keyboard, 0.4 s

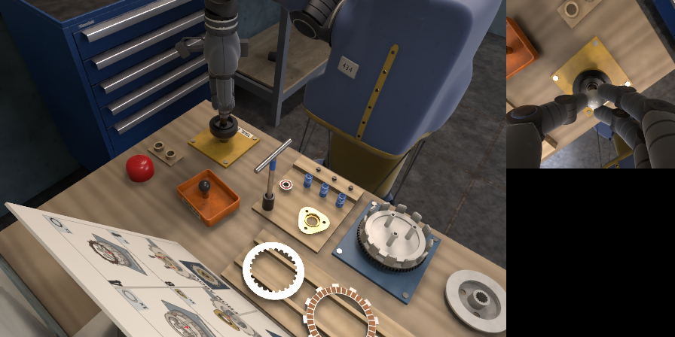R -46 485 621, 0 100 1, -13 -1 99, 9, tips 0 -15 176, 15 18 178, -15 15 177. Base. Camera 598, 3 74 67, 100 -4 0

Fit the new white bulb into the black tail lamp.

> f8 x9
